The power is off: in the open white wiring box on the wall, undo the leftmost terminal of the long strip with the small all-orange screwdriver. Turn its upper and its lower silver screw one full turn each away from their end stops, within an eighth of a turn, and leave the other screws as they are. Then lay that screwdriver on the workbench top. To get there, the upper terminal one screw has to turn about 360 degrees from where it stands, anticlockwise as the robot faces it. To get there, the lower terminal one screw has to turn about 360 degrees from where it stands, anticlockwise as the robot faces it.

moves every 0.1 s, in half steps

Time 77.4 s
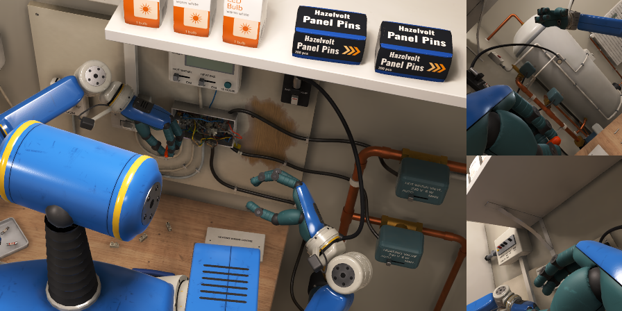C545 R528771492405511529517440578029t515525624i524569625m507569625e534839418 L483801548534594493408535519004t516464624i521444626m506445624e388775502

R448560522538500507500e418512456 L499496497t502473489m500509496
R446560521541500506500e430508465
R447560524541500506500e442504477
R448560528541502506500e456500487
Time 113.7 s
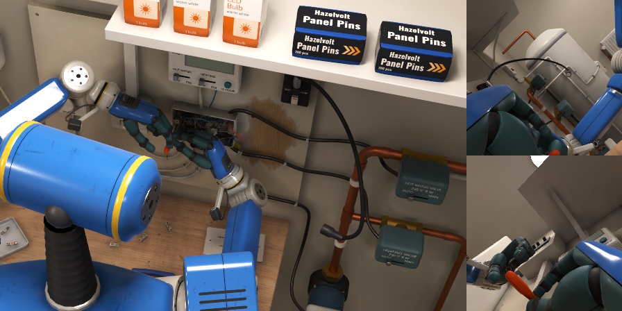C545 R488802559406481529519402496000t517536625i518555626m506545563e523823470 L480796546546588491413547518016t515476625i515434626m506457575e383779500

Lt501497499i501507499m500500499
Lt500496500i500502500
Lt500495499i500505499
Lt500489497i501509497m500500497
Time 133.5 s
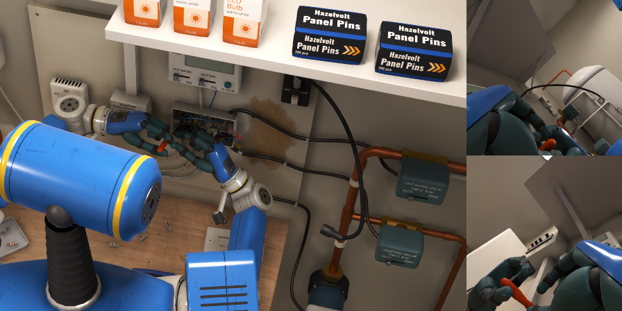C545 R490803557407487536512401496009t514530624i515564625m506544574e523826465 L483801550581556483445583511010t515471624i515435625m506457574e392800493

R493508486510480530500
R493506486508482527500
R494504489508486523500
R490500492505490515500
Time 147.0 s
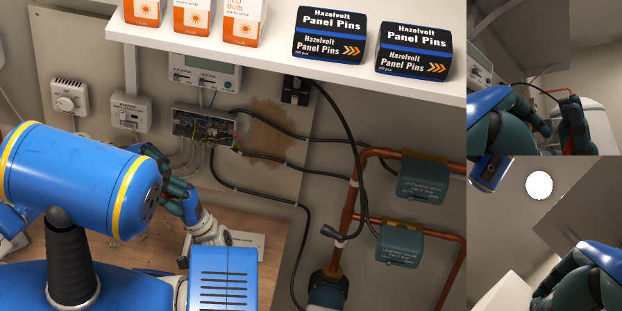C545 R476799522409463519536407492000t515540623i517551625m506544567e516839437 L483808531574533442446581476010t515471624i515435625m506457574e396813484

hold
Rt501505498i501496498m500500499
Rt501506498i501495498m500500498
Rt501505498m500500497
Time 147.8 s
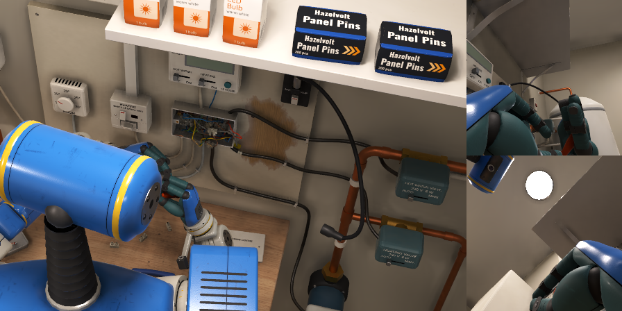C545 R476799522409463519536407492000t514540623i517551625m506544565e516839437 L483808531574533442446581476010t515471624i515435625m506457574e396813484

Ri501498500
Rt501501500
Rm500500501
Ri500498499
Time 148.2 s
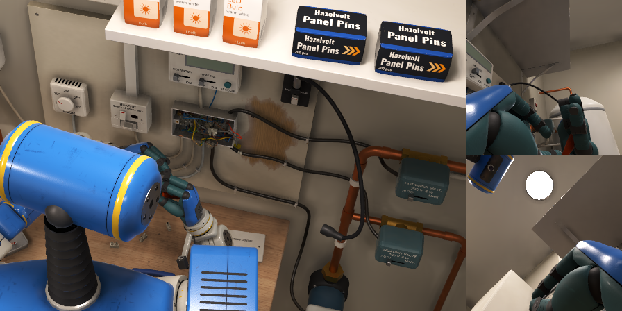C545 R476799522409463519536407492000t515539624i518551625m506544566e516839437 L483808531574533442446581476010t515471624i515435625m506457574e396813484

hold
Rt501503499
hold
Ri500498499
hold
Ri500497499 Lt500499500i500501500
Rt501503500 Lt501492498i501507498m500500498
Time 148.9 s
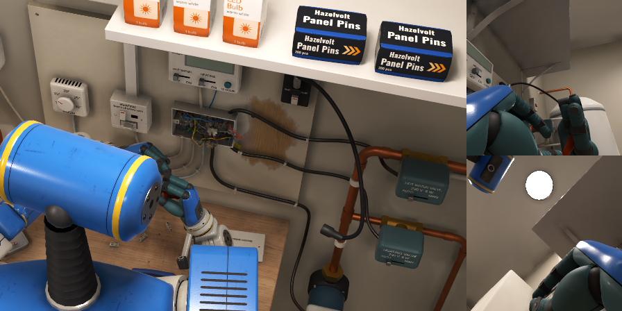C545 R476799522409463519536407492000t515539623i517551625m506544567e516839437 L483808531574533442446581476009t515470624i515436625m506457574e396813484

Lt500497500i500502500m499500500
Lt501491498i501509498m500500498
Rt501505498i501495498 L503498497499500502500t500501501i500499501m500500501
Rt501506498i501494498m500500498 L509502495497500507500t499505501i499496501
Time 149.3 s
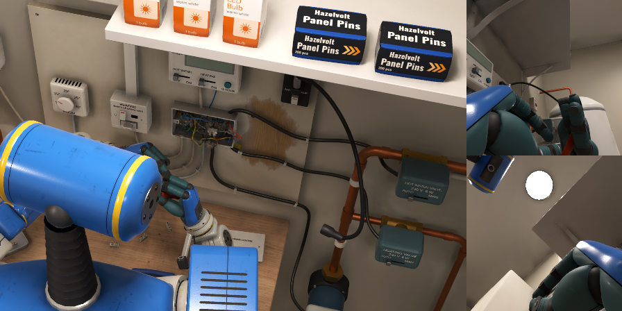C545 R476799522409463519536407492000t515540624i517551625m506545567e516839437 L483808531574533441445580476001t516464623i516441624m506457573e396813484

Ri501495498m500500497 L514504493495502513500t499507501m500500502
Rt501503499i501497499m500500498 L516508491493504519500
Rt500502499i500498499 L520508489493504519500
Ri500498500m500499501 L522510483493502512500
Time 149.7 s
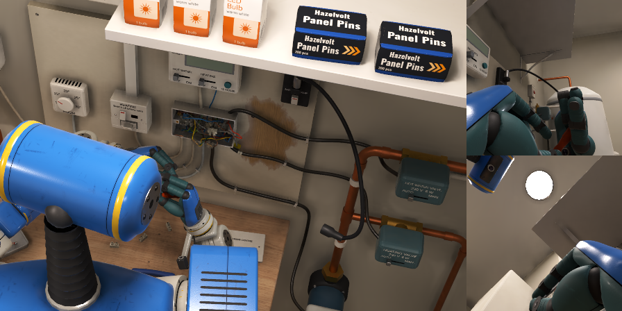C545 R476800522409463519536407492000t515540624i517551625m506545565e516839437 L487811529569538438436572474009t515470624i515436625m506456575e396812485

Rm500499502 L521510480497502507500
Rt501502499i501498499 L516508483
Ri501497499 L508502490
Rt501503499 L504500495
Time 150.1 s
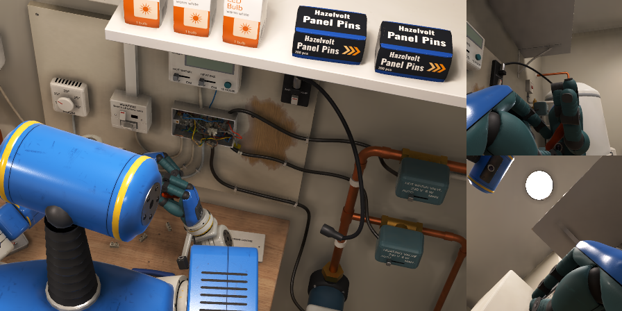C545 R476799522409463519536407492000t515539623i518551625m506544566e516839437 L489812527567539437434571473009t515470624i515436625m506456575e397812485

Ri500498499
Ri500498499
L499496497
Lt500496500i500504500
hold
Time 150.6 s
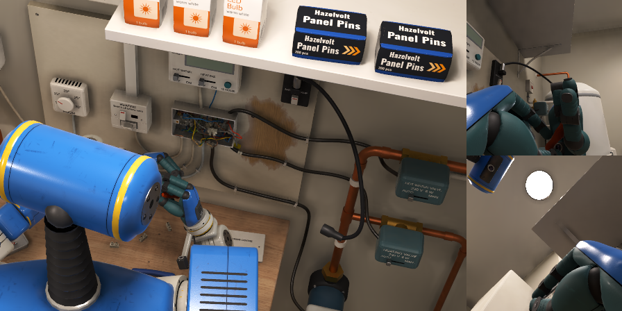C545 R476799522409463519536407492000t515539623i517551625m506544566e516839437 L489812527567539437434571473006t515468624i515438625m506457574e397812485

Li500505500
Lt500497500i500505500
Lt500497500i500505500
Li500505500
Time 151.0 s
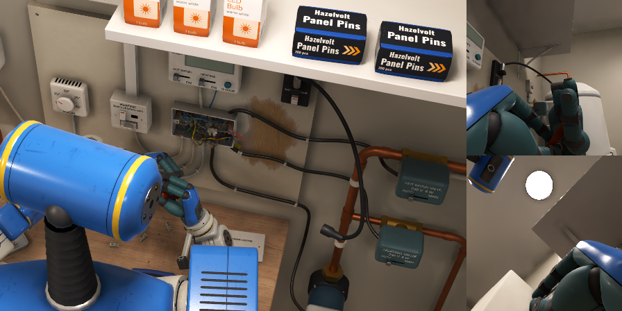C545 R476799522409463519536407492000t515539623i517551625m506544566e516839437 L489812527567539437434571473001t515466624i516443626m506457574e397812485

Lt500499500i500503499
Ri500497499 Lt501494498i501507497m500500498
Lt501489496i502511495m500500497
Ri500498499 Lt501488496i502512496m500500497
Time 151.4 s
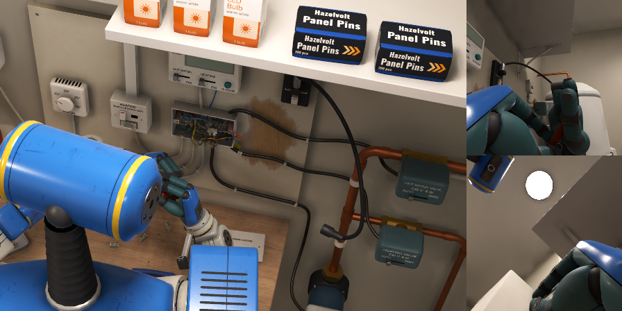C545 R476799522409463519536407492000t515539623i517551625m506544566e516839437 L489812527567539437434571473000t515465624i516444625m506456572e397812485

Lt501488496i502512496m500500497
Lm500500497
Lm500500497
Lm500500497
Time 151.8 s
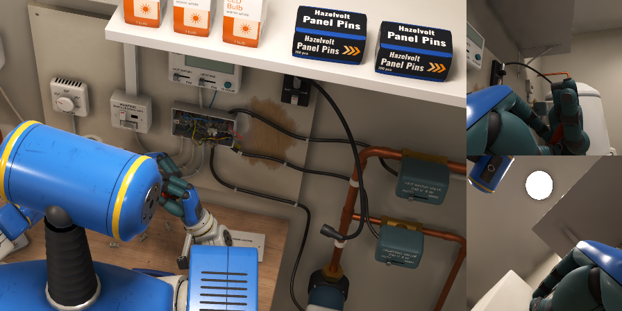C545 R476799522409463519537407492000t515539623i517551625m506544566e516839437 L489812527567539437434571473000t515464624i516444625m506456569e397812485

Rm500500501
Lm500500497
hold
Ri500497499 Lm500500497
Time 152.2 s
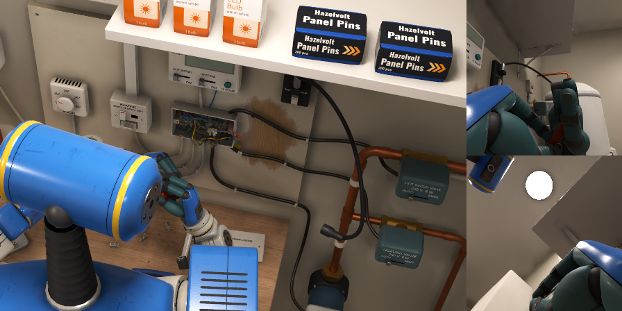C545 R476799522409463519537407492000t515539623i517551625m506544567e516839437 L489812527567539437434571473000t515464624i516444625m506456566e397812485

Rm500500499
Ri501497499
Lm500499498
Rt500502500i500498500
Rt500501500i500499500m500500501
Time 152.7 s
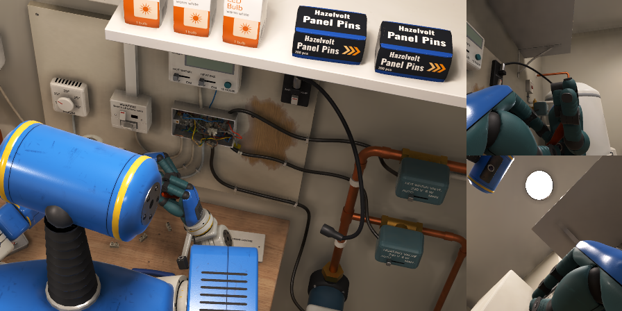C545 R476799522409463519536407492000t515539624i517551625m506544566e516839437 L489812527567539437434571473000t515464624i516444625m507455563e397812485

Rt501496501i499505501m500500503
Rt500490501i498513501m500500502
Rt500488500i498515500m500498505
Rt500491500
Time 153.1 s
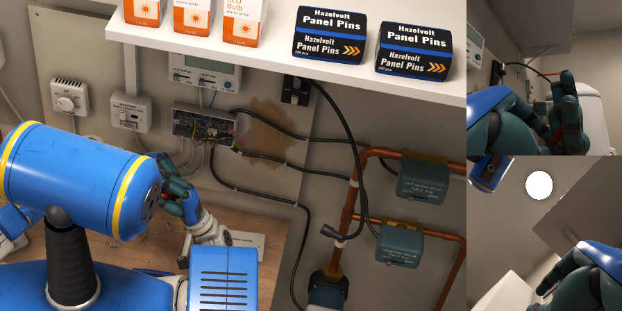C545 R476799522409463519537407492006t515531624i516561626m506544569e516839437 L489812527567539437434571473000t515464624i516444625m507455563e397812485

Rm500499504
hold
Rm500501502
R500496496
R498494495
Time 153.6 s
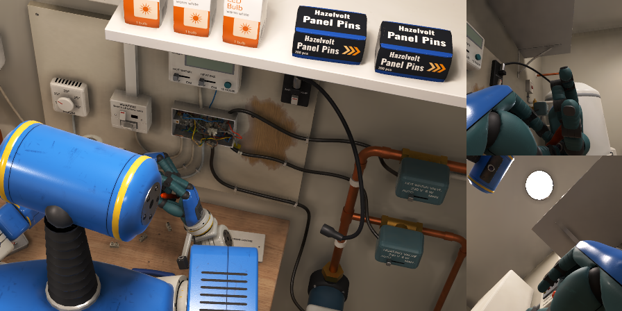C545 R476799522409463519536407492014t515526624i515567625m506543574e516839437 L489812527567539437434571473000t514464624i516445625m507455563e397812485

R495492491
R493490486
R490486481
R486480475 Lt503489496
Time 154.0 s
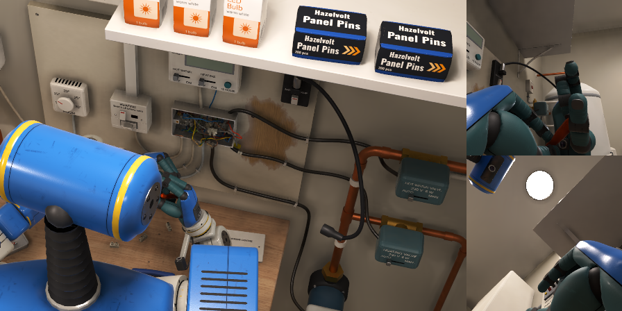C545 R475798520409463519536407493014t515526624i515567625m506543574e515839435 L489812527567539437434571473000t514464624i516445625m507455563e397812485

R484476470e500504478
R484476470e513504479
R487480473e519502486
R492486482e512502492
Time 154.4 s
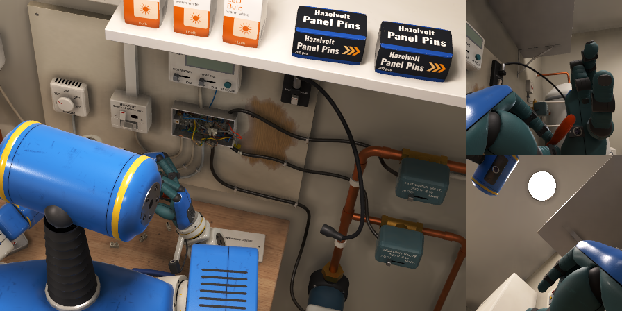C545 R472794515409463519536407492014t515526624i515567625m506543574e516840431 L489812527567539437434571473000t515464623i516445625m507455563e397812485

R496490490e503500497
hold
hold
hold
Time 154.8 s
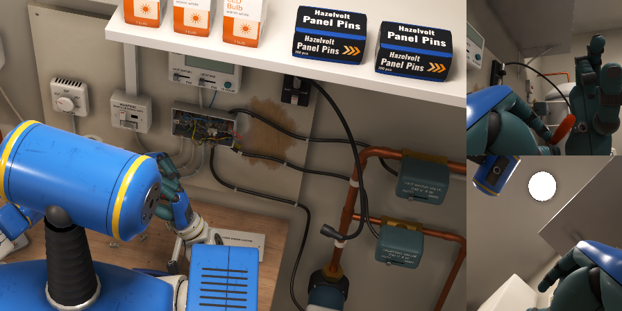C545 R471793514409463519536407492014t515526624i515567625m506543574e517840430 L489812527567539437434571473000t515464623i516445625m507455563e397812485

R503498497501502498500 L500494500502498501500
R508500497499504497500 L499494502506496500500
R514504497498510495500 L496490505513494501500
R520506497497514492500 L494488509516494502500e484490507
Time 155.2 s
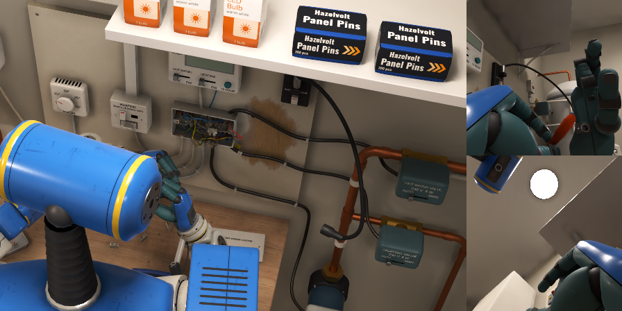C545 R473794514409465522535406492014t515526624i515567625m506543574e517841429 L489812528569542440435571475000t515464623i516445625m507455563e396812485

R527508498496516490500 L493484512521492502500e481486510
R533510498494520489500 L492482514527490502500
R537512500493522486500 L491480516529488503500
R539514499491524484500 L490480520533488505500
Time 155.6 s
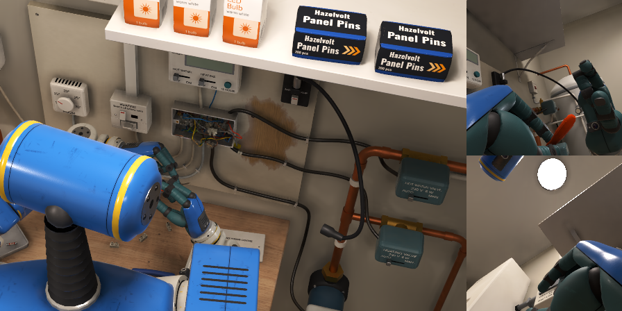C545 R479797515410473535526404492014t515526624i515567625m506543574e521841423 L488810531571552453435574483000t515464623i516445625m507455563e392810486

R542516502491526484500 L489478522535486503500
R543516506491528484500 L489478522537486504500
R543516515491526484500e522496477 L489478522537484504500
R543514522491526484500e526496484 L489480522537486504500
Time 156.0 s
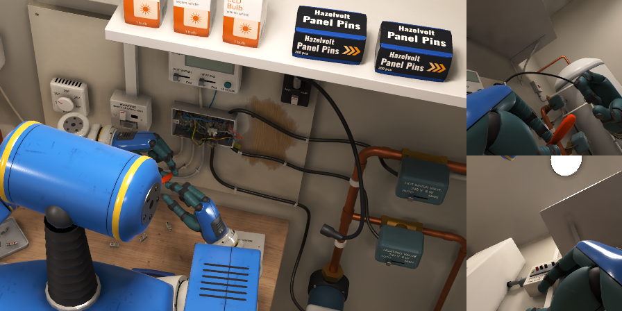C545 R489801518417487554512401495014t515526624i515567625m506543574e525841416 L486806537573564477434575496000t515464623i516445625m507455563e388808486

R543512528493524486500e521496496 L489480522535486503500
R539512531494522487500e518498503 L492482520533486503500
R534510538494518489500 L492482520532486502500
R532508543496516490500 L492484520529488503500
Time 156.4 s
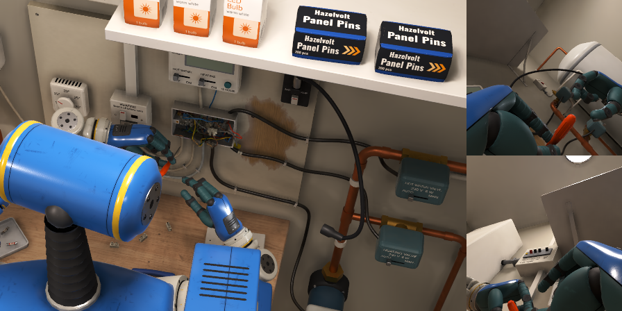C545 R497804525424497565503400499014t515526624i515567625m506543574e529840416 L484803543573568498432573507000t515464623i516445625m507455563e384807486

R527504545497512492500 L494486521525490503500
R520502547498508495500 L495488522521492502500
R515500549 L498492521516494502500
R511498548 L501492518511496500500
